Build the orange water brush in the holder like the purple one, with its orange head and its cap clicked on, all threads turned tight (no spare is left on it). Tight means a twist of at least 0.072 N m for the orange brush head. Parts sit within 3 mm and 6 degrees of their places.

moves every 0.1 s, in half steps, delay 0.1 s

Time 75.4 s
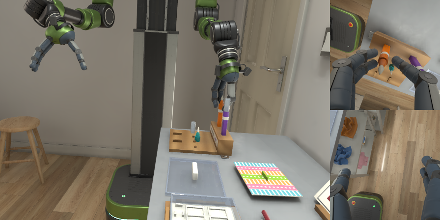C516 R419525453514583446402503479126t500425646i512574647m488574647e425480560 L551550455498599510527510404025t500521645i512479647m488479647e544478552

hold
hold
hold
hold
hold
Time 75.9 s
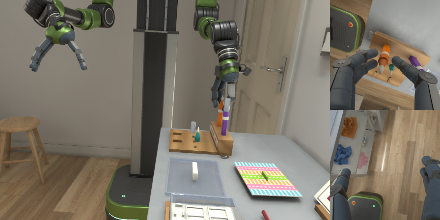C516 R419525453514583446402503479126t500425646i512574647m488574647e425480560 L551551455498599510527510404025t500521645i512479647m488479647e544478552

L500496502m500501500
L500488502t500499500i500502500m500503500
L500476502t500495499i500505499m500505499
L500460502t500498500i500502500m500502500
L498448502t500501501i500500501m500499500
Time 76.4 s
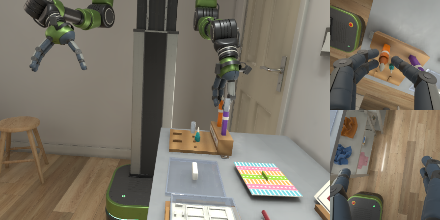C516 R419525453514583446402503479126t500425646i512574647m488574647e425480560 L551549455498599510527510404020t500519645i512482646m488482646e544478552

L490450506500504500500i500498500
L476464511498508500500i500499500
L452490519496512500500
L429516526494516498500
L413544530492518498500
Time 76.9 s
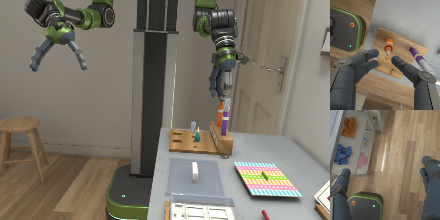C516 R419525453514583446402503479126t500425646i512574647m488574647e425480560 L547542456498600509523509403023t500521646i512481646m488481647e543479555

L409566530494516498500
L423584526496510500500
L440590519
L464582513
L480564508
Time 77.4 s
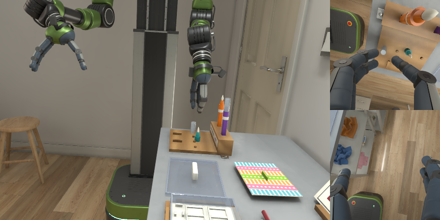C516 R419525453514583446402503479126t500425646i512574647m488574647e425480560 L533554461500600506515506401023t500521646i512481646m488481647e540480559

L492540506
hold
hold
hold
hold
hold
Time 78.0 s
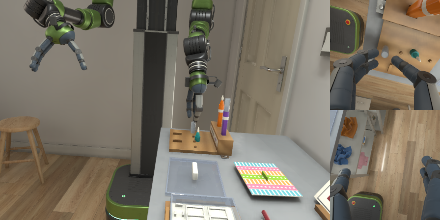C516 R419525453514583446402503479126t500425646i512574647m488574647e425480560 L530563462500600505515505401023t500521646i512481646m488481647e539480558

hold
hold
L502498500
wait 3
L502516500
L502532500
L502542500
L502540502498500502500
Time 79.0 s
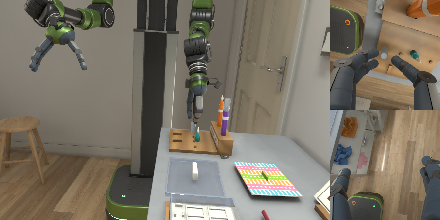C516 R419525453514583446402503479126t500425646i512574647m488574647e425480560 L530565461500600505515505401023t500521646i512481646m488481647e539479557

L500528502
hold
hold
hold
hold
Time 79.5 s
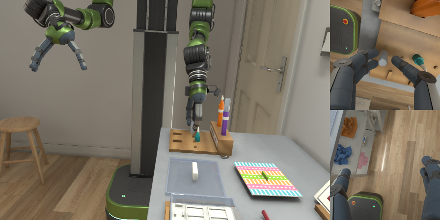C516 R419525453514583446402503479126t500425646i512574647m488574647e425480560 L530570461499600505515505401023t500521646i512481646m488481647e539479555

Lt500495500i500504500m500504500
Lt500494500i500505500m500505500
Lt500494500m500505500
Lt500494500i500505500m500505500
Lt500494500i500505500m500505500
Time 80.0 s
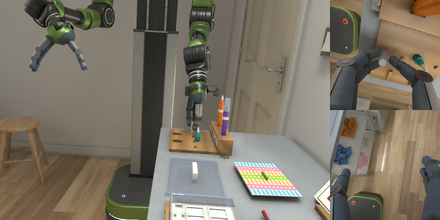C516 R419526453514583446402503479126t500425646i512574647m488574647e425480560 L530570461499600505515505401013t500515646i512485647m488485647e539479555

Lt500494500i500505500m500505500
Lt500499500i500502500m500501500
Lt500495497i500503498m500504498
L502500502t500491495i500506497m500507496
Lt500488494i500508496m500509496
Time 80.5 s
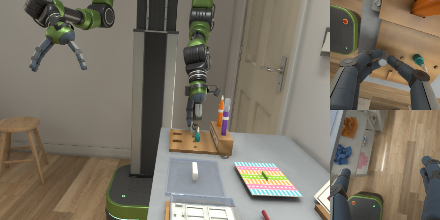C516 R419525453514583446402503479126t500425646i512574647m488574647e425480560 L530570461499600505515505401007t500512646i512488647m488487647e539479555

hold
Lt500490496
Lm500509497
hold
hold
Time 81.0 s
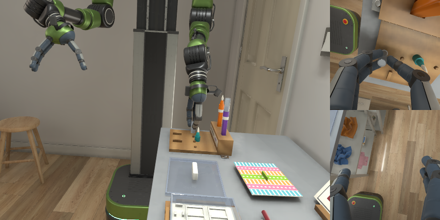C516 R419525453514583446402503479126t500425646i512574647m488574647e425480560 L530570461499600505515505401005t500510645i512488646m488488646e539479555

L500482502
L502464500500498500500
L510436498502486500500
L522410495502474500500
L536390493504456500500
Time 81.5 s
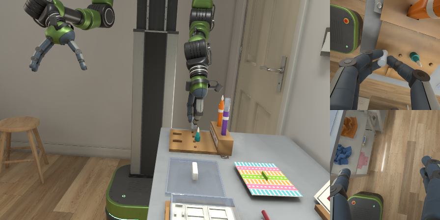C516 R419526453514583446402503479126t500425646i512574647m488574647e425480560 L531564461499600505518505402005t500510645i512488646m488488646e539479556

L548378489504442502500
L562374484504430502500
L572376480504426502500
L578388480504436502500
L580406480504452500500
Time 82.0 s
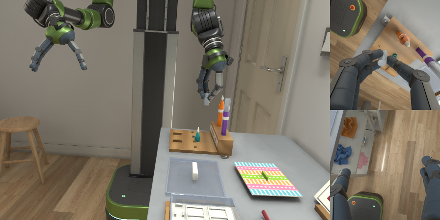C516 R419525453514583446402503479126t500425646i512574647m488574647e425480560 L541541458495600506555508417005t500510645i512488646m488488646e540479556

L566440482504472500500
L550472489
L530494493
hold
hold
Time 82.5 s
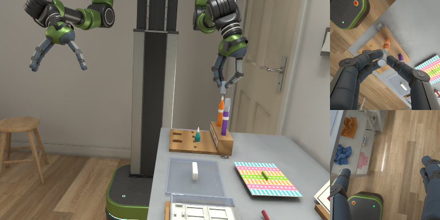C516 R419525453514583446402503479126t500425646i512574647m488574647e425480560 L552532455494600507568510427005t500510645i512488646m488488646e543477551

hold
hold
L500500502494500498500t500487494i500511496m500513495
L500500504488500498500t500485493i500512495m500514494
L500504504484500498500
L500508504486500498500
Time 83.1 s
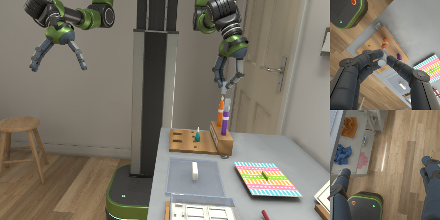C516 R419526453514583446402503479126t500425646i512574647m488574647e425480560 L552533455494600504568507427004t500510645i512489646m488489646e543478551

L498520504490500498500
L498534504494500500500i500512495
L498542502
L500542502
L500534502
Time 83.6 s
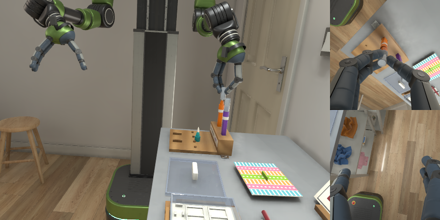C516 R419525453514583446402503479126t500425646i512574647m488574647e425480560 L552538455495600498568502427004t500510645i512489646m488489646e543479555

L502528502
L502522502
L500520502
L500524502
L500528504
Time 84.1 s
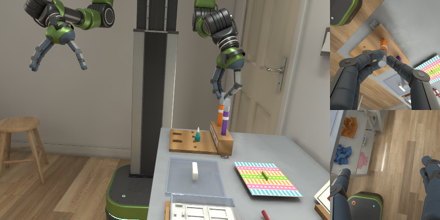C516 R419525453514583446402503479126t500425646i512574647m488574647e425480560 L552542455495600498568502427003t500510645i512489645m488489646e543479555

hold
L502526504
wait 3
L500516504
L500508504
L500502504
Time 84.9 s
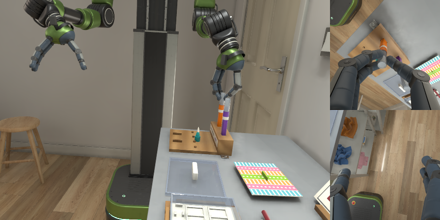C516 R419525453514583446402503479126t500425646i512574647m488574647e425480560 L552543454495600498568502427003t500509644i512489645m488489646e543479554

L500494506
L500488506
L500484506
L500484504
hold
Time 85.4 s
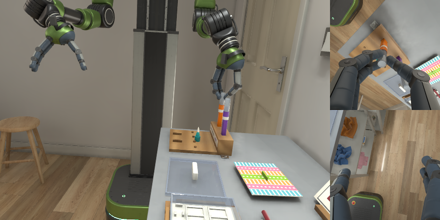C516 R419526452514583446402503479126t500425646i512574647m488574647e425480560 L552542455495600499568503427003t500509644i512489646m488489646e543479555

hold
hold
hold
L502504500
L502510502
L500510502
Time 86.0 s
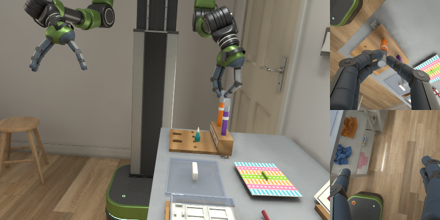C516 R419525453514583446402503479126t500425646i512574647m488574647e425480560 L552540455495600498568502427003t500509644i512489646m488489646e543479555

L500508502
hold
hold
hold
hold
Lt500492497i500506498m500506498
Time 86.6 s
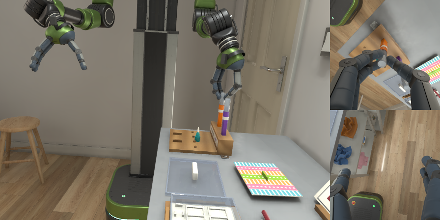C516 R419525453514583446402503479126t500425646i512574647m488574647e425480560 L552542455495600498568502427004t500510645i512489646m488489646e543479555

Lt500499500i500501500m500501500
Lt500501500i500498500m500499500
Lt500503500i500497500m500497500
Lt500504499i500496499m500496499
Lt500508500i500493500m500494500
Li500492501m500493500
Lt500505501i500492501m500494500
Li500494501m500495500
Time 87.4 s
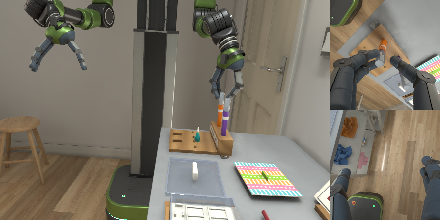C516 R419525453514583446402503479126t500425646i512574647m488574647e425480560 L552542455495600498568502427020t500518645i512481646m488481646e543479555

Lt500502500i500499500m500499500
Lt500501500i500502500m500501500
Li500503500
Lm500502500
hold
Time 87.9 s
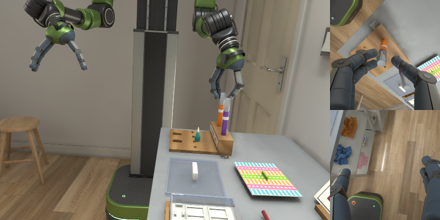C516 R419525453514583446402503479126t500425646i512574647m488574647e425480560 L552542455495600498568502427024t500520645i512479646m488480646e543479555

hold
hold
hold
hold
L500484504498498500500t500510500i500491500m500491500
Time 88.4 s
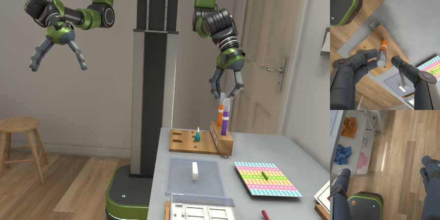C516 R419525453514583446402503479126t500425646i512574647m488574647e425480560 L552542455495600498568502427023t500520645i512480646m488481646e543479555

L500470508496498500500t500518500i500483500m500482500
L499454522484496498500t500517500i500483500m500483500
L497446542468492499500m500488500
L496446572450486497500
L494448594434482498500
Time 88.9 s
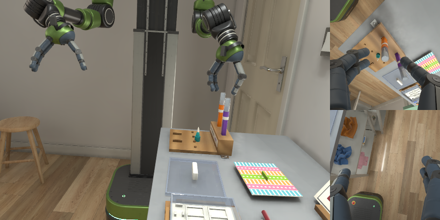C516 R419526452514583446402503479126t500425646i512574647m488574647e425480560 L552536458495599488570495429057t500538645i512463646m488463646e542480561

L495458608426480496500
L493470610424480498500
L492486600430482498500
L492500584438486498500
L491510560452490499500
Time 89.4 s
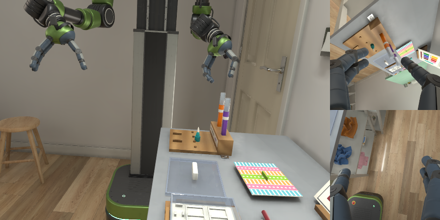C516 R419525453514583446402503479126t500425646i512574647m488574647e425480560 L551529476503583445579464450059t500539645i512462646m488462646e544481599

L493516542464494499500
L495512524
L498508514
hold
L500500504498500500500
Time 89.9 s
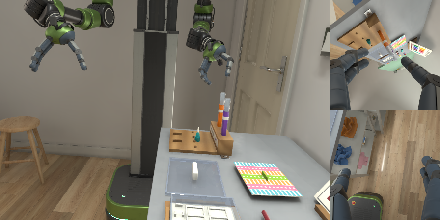C516 R419525453514583446402503479126t500425646i512574647m488574647e425480560 L550531482506571430580455461059t500539645i512462646m488462646e548478611

hold
L500500502
hold
hold
hold
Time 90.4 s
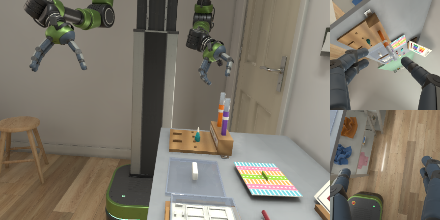C516 R419525453514583446402503479126t500425646i512574647m488574647e425480560 L550531482506570429580454461059t500539645i512462646m488462646e548477611

hold
hold
hold
hold
hold
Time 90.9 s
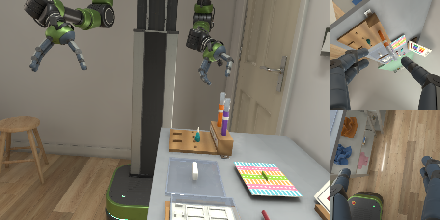C516 R419525453514583446402503479126t500425646i512574647m488574647e425480560 L550531482506570429580454461059t500539645i512462646m488462646e548477611

done
